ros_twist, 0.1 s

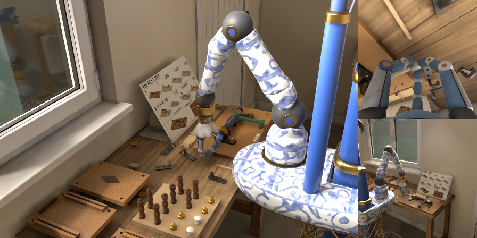R 376 -19 46, 1 0 -100, 87 49 1, 18, tips 0 -19 147, 10 6 144, -18 12 147. Base. Camera -153 1141 893, 43 -77 -47, -88 -46 -5

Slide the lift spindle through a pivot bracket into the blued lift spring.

twist: {linear: {x: -0.004, y: -0.020, z: 0.020}, angular: {x: 0.00, y: 0.00, z: 0.00}}
gripper: {position: 0.003}
thumb: {thumb_x: 0.000, thumb_y: 0.000, thumb_z: 0.000}
index: {index_x: 0.000, index_y: 0.000, index_z: 0.000}
middle: {middle_x: 0.000, middle_y: 0.000, middle_z: 0.000}
cmd_vel: {linear: {x: 0.000, y: 0.000}, angular: {z: 0.00}}
